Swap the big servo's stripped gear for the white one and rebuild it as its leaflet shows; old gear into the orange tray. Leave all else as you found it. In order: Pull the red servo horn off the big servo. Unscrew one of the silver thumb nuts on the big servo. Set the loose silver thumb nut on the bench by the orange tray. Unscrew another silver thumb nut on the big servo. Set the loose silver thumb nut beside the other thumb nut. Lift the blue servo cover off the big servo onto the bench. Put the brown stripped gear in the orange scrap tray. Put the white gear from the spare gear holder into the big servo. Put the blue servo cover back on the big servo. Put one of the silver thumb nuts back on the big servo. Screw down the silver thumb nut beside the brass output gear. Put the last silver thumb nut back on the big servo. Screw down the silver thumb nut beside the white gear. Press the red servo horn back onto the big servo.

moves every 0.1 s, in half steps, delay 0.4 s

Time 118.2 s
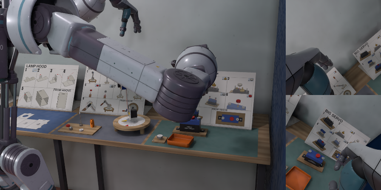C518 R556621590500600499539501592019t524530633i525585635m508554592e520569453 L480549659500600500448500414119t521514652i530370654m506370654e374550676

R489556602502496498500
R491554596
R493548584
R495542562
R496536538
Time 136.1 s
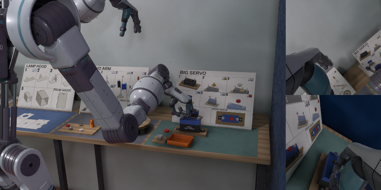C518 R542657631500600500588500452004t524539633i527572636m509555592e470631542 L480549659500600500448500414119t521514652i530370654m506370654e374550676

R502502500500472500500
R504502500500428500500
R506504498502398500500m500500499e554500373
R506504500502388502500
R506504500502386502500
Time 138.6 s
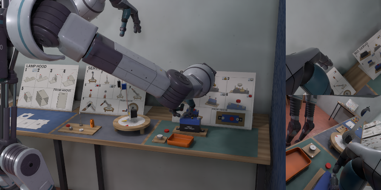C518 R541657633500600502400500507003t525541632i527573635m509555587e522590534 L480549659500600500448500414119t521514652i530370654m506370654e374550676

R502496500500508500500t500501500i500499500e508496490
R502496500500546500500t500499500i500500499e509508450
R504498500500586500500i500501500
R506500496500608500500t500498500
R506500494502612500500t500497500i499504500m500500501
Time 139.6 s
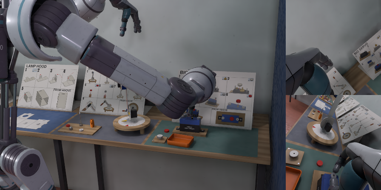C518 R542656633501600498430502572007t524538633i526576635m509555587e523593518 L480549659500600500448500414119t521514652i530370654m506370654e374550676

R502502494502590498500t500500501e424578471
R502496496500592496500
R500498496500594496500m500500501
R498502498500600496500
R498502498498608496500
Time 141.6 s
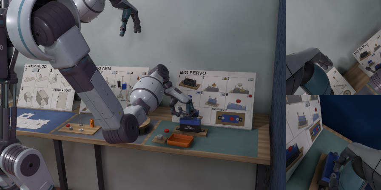C518 R541657631500600500588500452010t524537634i526579635m509554593e471631542 L480549659500600500448500414119t521514652i530370654m506370654e374550676

Rt500498499i500495500
Rt500499499i499500500
Rt500503498i500498498m500500499
Rt500503499m500500497
R500500500500496500500t500504499i500497499m500500496
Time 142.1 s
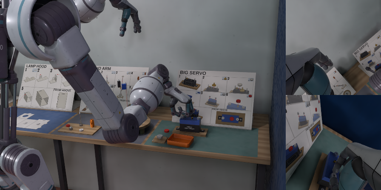C518 R541657631500600500588500453004t524540634i527574636m509554593e471631542 L480549659500600500448500414119t521514652i530370654m506370654e374550676

R504500500502460502500m500500496
R506502498502418502500
R504504496502392500500i501497499e560496367
R506504498502386500500m500500499
R506504500502386502500
R504504500504388504500i500497499e587448385
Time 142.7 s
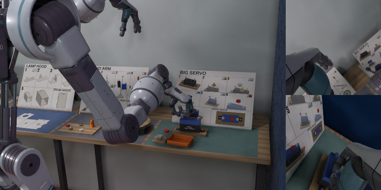C518 R542656631500600500592500462003t524541633i527573635m509555589e472631538 L480549659500600500448500414119t521514652i530370654m506370654e374550676

R504504500504388504500
R504504500504390504500
R504504500504398504500
R502504500504408504500
R502504502504412504500
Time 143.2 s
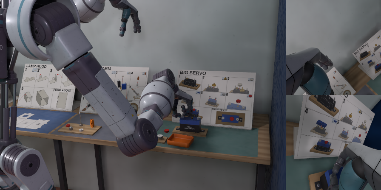C518 R542656632501600498583500555003t525540633i527573635m509555587e490625508 L480549659500600500448500414119t521514652i530370654m506370654e374550676

R500504504504412504500e568428513
R500504504502412504500e576414529
R502504502500412504500e567418549
R502504502500410504500
R500504502500404504500
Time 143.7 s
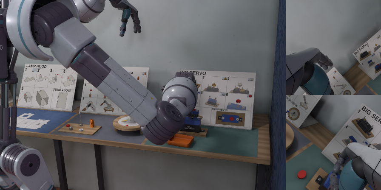C518 R542656632501600499510501600003t525541633i527573635m509555587e512606498 L480549659500600500448500414119t521514652i530370654m506370654e374550676

R498504502500396504500t500503499i501495498m500500499
R496504502500390502500t500504499m500500498
R496502502498386500500i501494498m500500498
R496502500498398500500t501505499m500500498
R498502500496440500500
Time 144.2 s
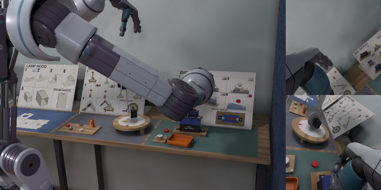C518 R542657633501600500435500576002t524541632i527573635m509555587e524591512 L480549659500600500448500414119t521514652i530370654m506370654e374550676

R500502500496478500500t500506498i501493497m500500498
hold
Rt500507497i501492496m500501497
Rt501505498i501495497m500500499
R500498500t500501500i500499500m500500501e506494500
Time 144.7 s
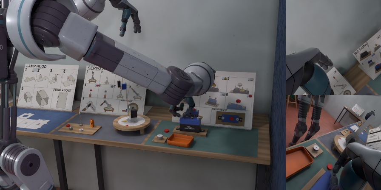C518 R541657633500600501400500503002t525541633i527573636m509555584e523587538 L480549659500600500448500414119t521514652i530370654m506370654e374550676

R502496500500514500500t500499500i500501500
R504498500500554500500
R504500500500592500500t501498500i500502500
R504502496500610500500t500497500i499503500m500500502
R504498496502612500500t500496500i499505500e502514370
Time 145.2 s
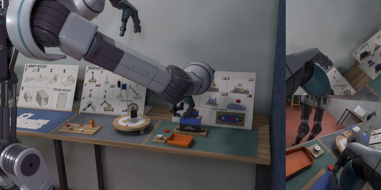C518 R541656633500600500400500501002t524541633i527573636m509555582e524586539 L480549659500600500448500414119t521514652i530370654m506370654e374550676

R504498496504606500500t500498500m500499505
R502498498504598500500m500499506e493510394
R498502498504594500500m500500506e467544416
R498502498504592500500e435580439
R500500498504592498500m500500502e408606461
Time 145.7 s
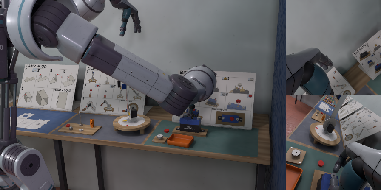C518 R542656633501600498426502568007t524538633i526577636m509555585e525590516 L480549659500600500448500414119t521514652i530370654m506370654e374550676

R502500496502592498500e406598481
R500502494500592498500
R502498496498596496500e418574517
R500502496498604496500
R496504498498610496500
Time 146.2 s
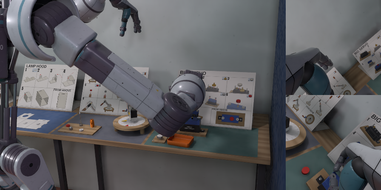C518 R543656633499600500501500600009t524537633i526579636m509554592e514604499 L480549659500600500448500414119t521514652i530370654m506370654e374550676

R496498500496612496500
R494500500496614496500
R494502498494614496500e422534625
R494504500494614496500
R494502502494614496500e450498637
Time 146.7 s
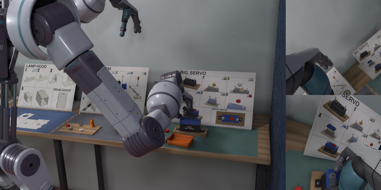C518 R543656631498600501578501563009t525537633i526579636m509554592e491624505 L480549659500600500448500414119t521514652i530370654m506370654e374550676

R492502502494582498500e475488598
R498500502494538498500e499488546
R500502498494510498500
hold
Ri500499499
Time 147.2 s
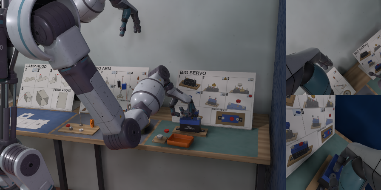C518 R542657631499600503595502468009t525537633i526579636m509554592e472632535 L480549659500600500448500414119t521514652i530370654m506370654e374550676

Rt500504501i501495500
Rt500504500
Rt500504500i501495500
Rt500498500i501495500
Rt500499500i500499500
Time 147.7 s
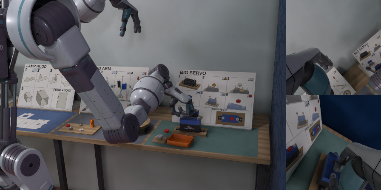C518 R542657631500600500588500452009t525537633i526579635m509554592e471630541 L480549659500600500448500414119t521514652i530370654m506370654e374550676

R500500500500498500500t500502498i500497498m500500499
R502502500502468500500m500500497
R504502500502426500500t500504499i500496499
R504502498502396500500i501496499m500500497e556498373
R506502498502388502500m500500497
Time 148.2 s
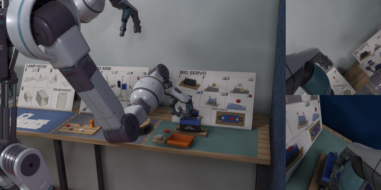C518 R542657631500600500588500452004t524539634i527573636m509554592e471630541 L480549659500600500448500414119t521514652i530370654m506370654e374550676

R506504500502386502500e580466371
R504504500504386502500
R502504500504388502500
R502504502504390504500
R502504502504396504500
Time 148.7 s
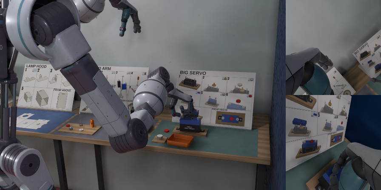C518 R542656631500600499599500514002t525541633i527572635m509554588e481629520 L480549659500600500448500414119t521514652i530370654m506370654e374550676

R502504500504404504500
R502504500502410504500
R500504502502412504500e568430511
R500504504502414504500e574416527
R500504502502412504500t501503499i501495498m500501498e569416545
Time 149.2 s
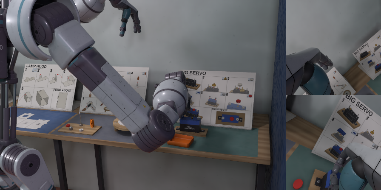C518 R542656632501600499543501590002t524541633i527573636m509554587e504613498 L480549659500600500448500414119t521514652i530370654m506370654e374550676

R502502500500410504500
R500504500500406504500
R498504502500398504500
R496504502500390502500t500504499i500494497m500500499
R496504500498386500500e502472632
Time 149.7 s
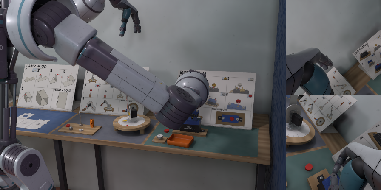C518 R542656633501600500467501594003t524541633i527573636m509554586e522593502 L480549659500600500448500414119t521514652i530370654m506370654e374550676

R498502500498394500500t500505499i501493497m500500498
R500502500496430500500t501506498
Rt501507498i502492496m500500498
hold
R502502500
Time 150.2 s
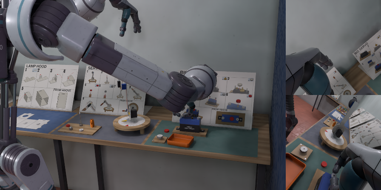C518 R541657633500600502405500531003t524541632i527573635m509555584e524589528 L480549659500600500448500414119t521514652i530370654m506370654e374550676

Rt501506498i501493497m500500499
R502500500t500502499i500497499
R502498500500506500500t500499500i499500500m500500501
R502498500500544500500i500501500m500500501
R504500500500586500500t500498500
